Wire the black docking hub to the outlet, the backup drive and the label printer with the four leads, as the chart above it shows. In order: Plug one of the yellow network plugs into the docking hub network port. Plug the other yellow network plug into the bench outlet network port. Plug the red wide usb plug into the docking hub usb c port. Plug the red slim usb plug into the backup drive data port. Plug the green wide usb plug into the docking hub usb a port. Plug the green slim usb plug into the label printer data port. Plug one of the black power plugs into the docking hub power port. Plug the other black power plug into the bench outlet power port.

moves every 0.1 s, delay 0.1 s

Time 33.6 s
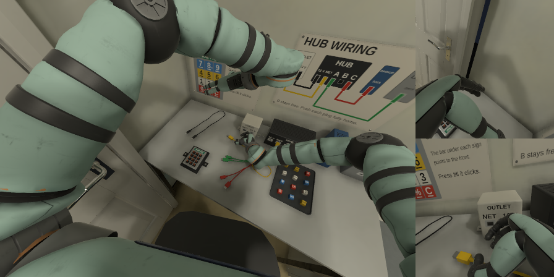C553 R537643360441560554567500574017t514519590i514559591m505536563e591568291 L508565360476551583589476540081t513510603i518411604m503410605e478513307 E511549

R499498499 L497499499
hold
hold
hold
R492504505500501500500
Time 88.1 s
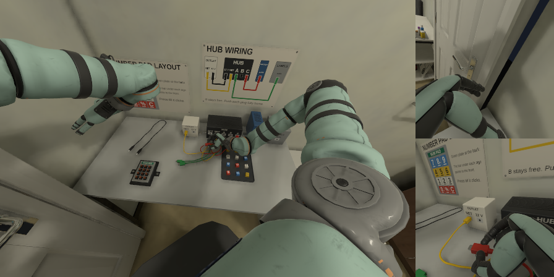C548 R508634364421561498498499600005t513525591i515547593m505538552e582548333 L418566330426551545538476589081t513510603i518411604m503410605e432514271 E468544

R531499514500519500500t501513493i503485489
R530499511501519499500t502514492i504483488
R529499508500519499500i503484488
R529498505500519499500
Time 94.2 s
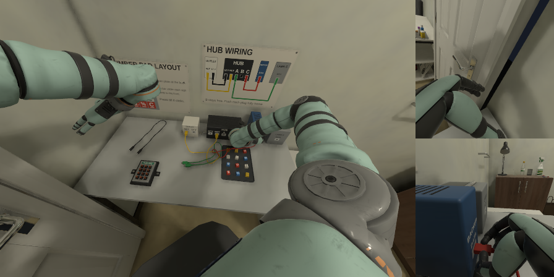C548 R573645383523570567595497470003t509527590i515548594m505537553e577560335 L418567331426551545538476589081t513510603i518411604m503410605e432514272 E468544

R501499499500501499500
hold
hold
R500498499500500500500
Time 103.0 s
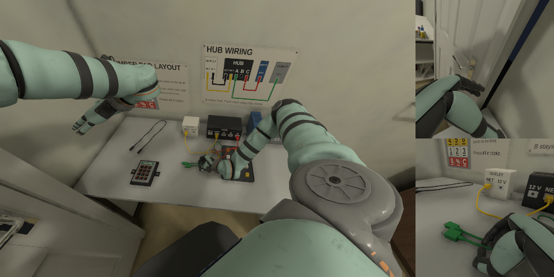C548 R494656343434575493489499599000t515531590i515549592m505536562e564565338 L418567330426551545538476589081t513510603i518411604m503410605e432514272 E468544

Rt500504500
hold
Rt500504500
Rt500504500
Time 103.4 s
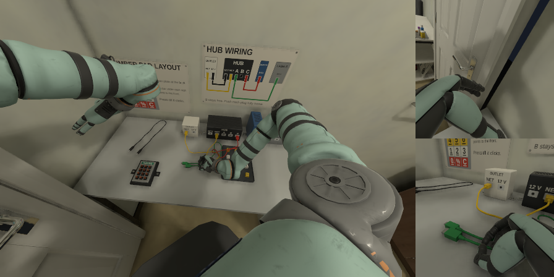C548 R494656343434575493489499599000t515535591i515549592m505536562e564565338 L418567330426551545538476589081t513510603i518411604m503410605e432514272 E468544

Rt499504500
Rt499504500
R501498497500498500500t499501499i500498499
R502496496500495500500t500505496i501493497m500500498
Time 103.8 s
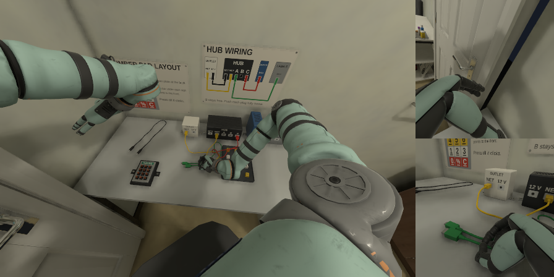C548 R494656343434575493488499599000t515538591i515550592m505537563e565565338 L418567330426551545538476589081t513510603i518411604m503410605e432514272 E468544

R503497493499490500500t501508494i502490495m500500497
R504497490500487500500t501506496i502492497
R506497489500485500500t500504497i501495498m500500497
R506498488500484500500
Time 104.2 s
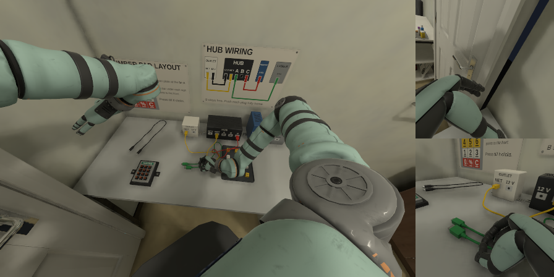C548 R496655339437575481470500595000t516537591i516548592m505537559e567562338 L418567330426551545538477589081t513510603i518411604m503410605e432514271 E468544

R505498488500484500500m500500497
R505498489500485500500
R504499491500488500500m500500497
R503501493499491500500
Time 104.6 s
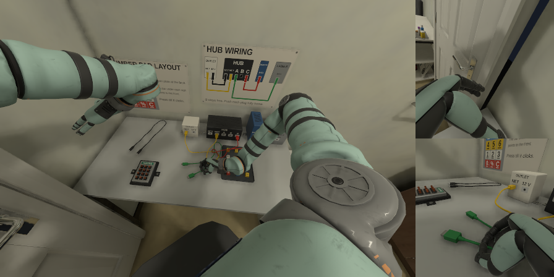C548 R498655334443575468450499587000t515537591i516548592m505537556e569560338 L418567330426551545538476589081t513510603i518411604m503410605e432514271 E468544

Rm500500498
Rm500501498
hold
hold
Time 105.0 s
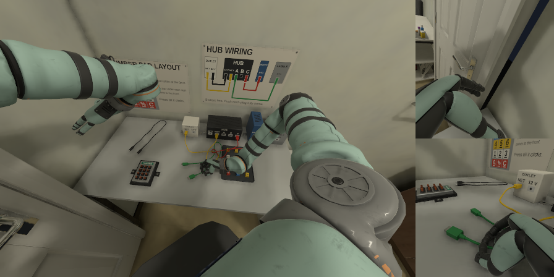C548 R499656333444575465447500585000t515537591i516548592m505538554e569560338 L418567330426551545538476589081t513510603i518411604m503410605e432514271 E468544

hold
Rt500501498i500498498m500499501
Rt499491501i499505499m500499505
Rt499484501i499511500m500501506
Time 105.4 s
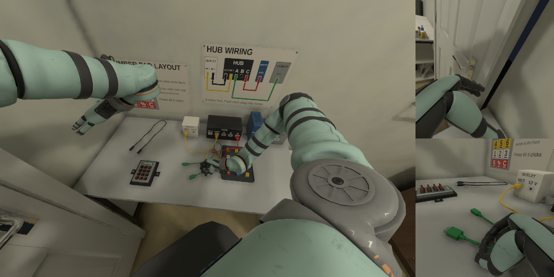C548 R499656333444575465447500585000t515535590i515549591m505537555e569560338 L418567330426551545538476589081t513510603i518411604m503410605e432514271 E468544

Rt499483501i499511500m500500506
Ri499507500m500500505
R500499498t499492500m500499503
Rt500496499
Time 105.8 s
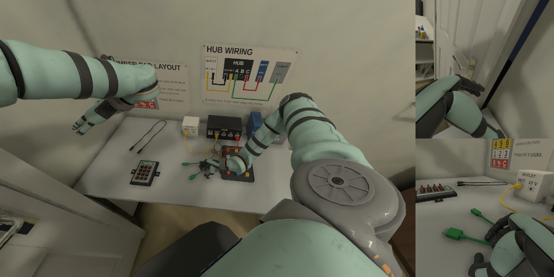C548 R499656333444575465447500585017t514519591i514560591m505537562e569560338 L418567330426551545538476589081t513510603i518411604m503410605e432514271 E468544

hold
Rt499498499
R500498499t500501500
R502491500
R504482502i500498500
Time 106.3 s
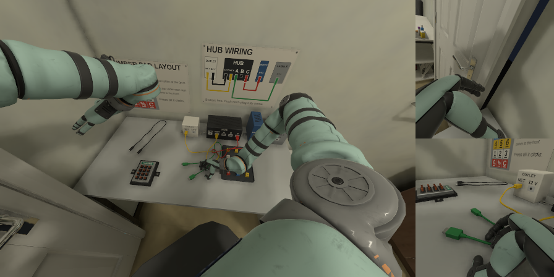C548 R499655333444575465447500585019t514517590i514560591m505537562e570559338 L418567330426551545538477589081t513510603i518411604m503410605e432514271 E468544

R511479506t500501500i500501500
R519479510i500501500e523483492
R519483510e523487491
R515487508e518491492
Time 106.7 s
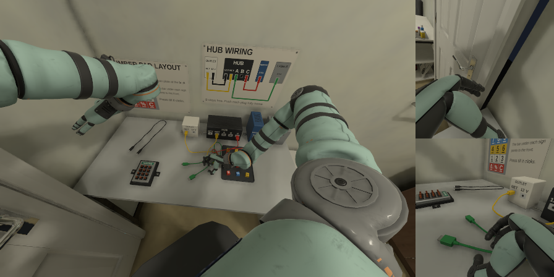C548 R505647337444575465447500585018t514518590i514560591m505537562e578551335 L418567330426551545538476589081t513510603i518411604m503410605e432514271 E468544

R508492505e511495495
Re504500498
hold
hold
